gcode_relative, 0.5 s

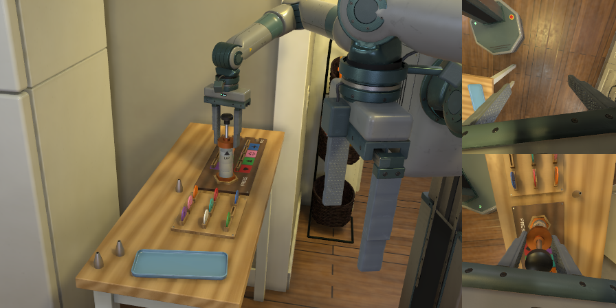R 400 -449 939, -1 1 -100, 85 -52 -1, 53. L 352 434 1214, 0 0 -100, 0 100 0, 128. Base. Camera 564 932 1548, -12 -90 -42, -99 11 3

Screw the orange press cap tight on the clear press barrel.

T1 G91 G1 X-0.4 Y-0.2 Z-0.3 A-0.2 B-0.4 C-59.5 S42.5
